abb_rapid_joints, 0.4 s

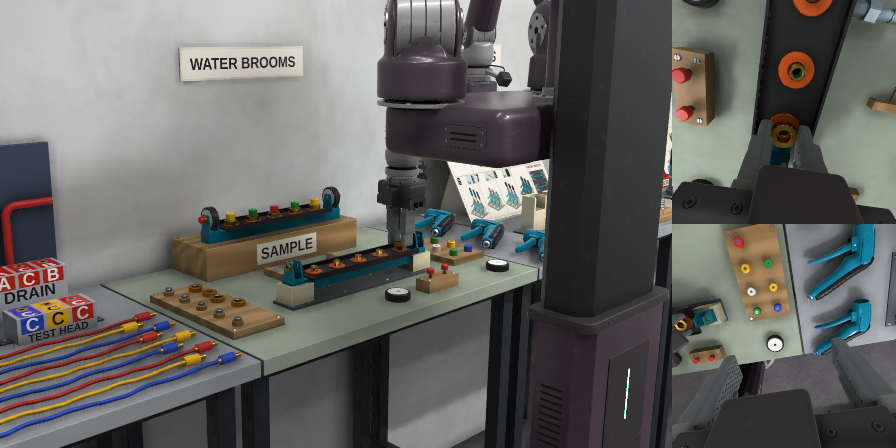R joints 28 28 17 110 0 24 -28, 377 -357 1076, 0 0 -100, 0 -100 0, 94. L joints -44 61 38 53 0 28 135, 383 -127 879, 0 0 -100, 100 0 0, 26. Torso joints 883. Base. Camera -739 1107 1298, 71 -66 -23, -68 -73 0
T_ROB_R: MoveAbsJ [27.8,28.2,17.4,109.9,-0.1,24.5,-27.8], vmax, fine, tool0;
T_ROB_R: g_MoveTo 94.0;
T_ROB_L: MoveAbsJ [-44.5,60.8,37.8,53.4,-0.4,27.7,134.7], vmax, fine, tool0;
T_ROB_L: g_MoveTo 25.6;
Set_torso [883.0];
Set_base [0.0,0.0,0.0];

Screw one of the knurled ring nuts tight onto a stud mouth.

T_ROB_R: MoveAbsJ [27.9,28.4,17.4,109.7,0.0,24.6,-27.9], vmax, fine, tool0;
T_ROB_L: MoveAbsJ [-44.4,62.2,37.4,52.5,-0.4,27.7,134.6], vmax, fine, tool0;
T_ROB_L: g_MoveTo 0.0;
Set_base [0.1,0.0,0.0];
